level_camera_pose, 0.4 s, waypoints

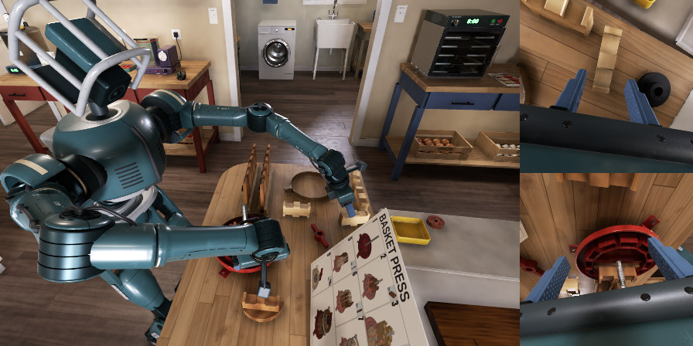R -15 596 405, -9 92 39, -97 0 -24, 105. L 280 627 627, 41 91 5, 11 0 -99, 52. Base. Camera 1504, -1 61 80, 100 2 0
R496649351491592539403500476105 L570657407541591505511500401052 B500500500

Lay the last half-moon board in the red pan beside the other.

R497657336505590543401500512110 B499500500
